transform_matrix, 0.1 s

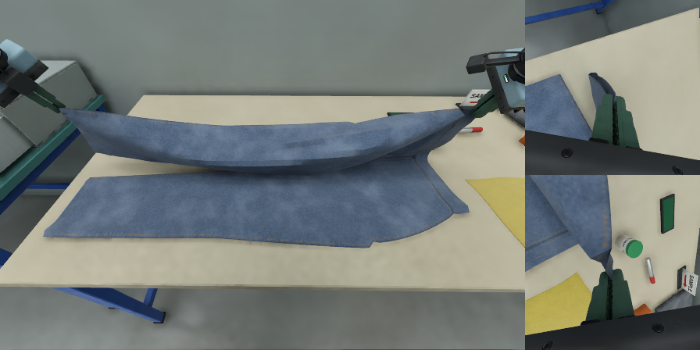R 634 -505 204, 40 -22 -89, 91 -6 42, 3. L 644 483 213, 42 1 -91, 78 -50 36, 3. Base. Head 0 48. Camera 203 0 460, 67 0 -74, 0 -100 0
right matrix: 0.145 0.905 0.399 0.634 0.973 -0.057 -0.224 -0.505 -0.180 0.421 -0.889 0.204; gripper: 0.003
left matrix: 0.453 0.785 0.423 0.644 0.865 -0.502 0.006 0.483 0.217 0.363 -0.906 0.213; gripper: 0.003
base: 0.000 0.000 0.000
head: -0.001 0.838

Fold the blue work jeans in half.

right matrix: 0.145 0.905 0.401 0.634 0.973 -0.057 -0.225 -0.506 -0.181 0.422 -0.888 0.205; gripper: 0.000
left matrix: 0.452 0.785 0.424 0.644 0.865 -0.502 0.007 0.484 0.218 0.363 -0.906 0.213
head: 0.001 0.838
